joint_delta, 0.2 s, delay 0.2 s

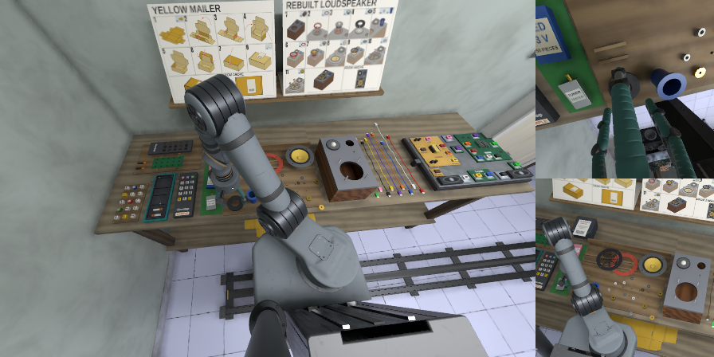R joints -44 3 32 136 -4 14 8, 369 280 879, -1 -1 -100, 50 -87 0, 90. Torso joints 794. Base. Camera 8 162 1613, 52 -5 -85, -10 -100 0

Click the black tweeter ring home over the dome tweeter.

R500500512500506485501500 B500500500
